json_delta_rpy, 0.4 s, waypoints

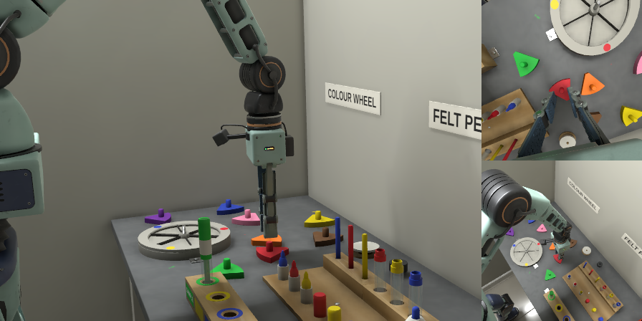R 495 81 867, 0 0 -100, 17 99 0, 30. Base. Camera 119 -1057 1239, 27 94 -20, 96 -29 -5

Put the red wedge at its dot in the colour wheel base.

{"arm": {"position": {"x": 0.4, "y": 0.4, "z": -30.2}, "rotation": {"roll": 0.0, "pitch": -0.1, "yaw": 0.0}}, "base": {"forward": -0.1, "left": -0.1, "turn_left": 0.0}}
